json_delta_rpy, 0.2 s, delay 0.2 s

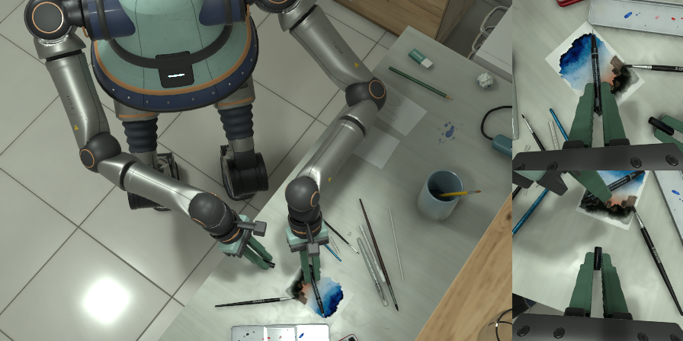R 532 135 19, 25 46 -85, 87 -49 -1, 10. L 581 230 20, 47 5 -88, 11 -99 0, 9. Camera 1041 60 1573, -42 5 -90, 15 99 -1

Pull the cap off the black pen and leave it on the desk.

{"right": {"position": {"x": 0.0, "y": 0.0, "z": 2.0}, "grip": 0.00}, "left": {"position": {"x": -0.4, "y": -0.3, "z": -3.2}, "grip": 0.00}}
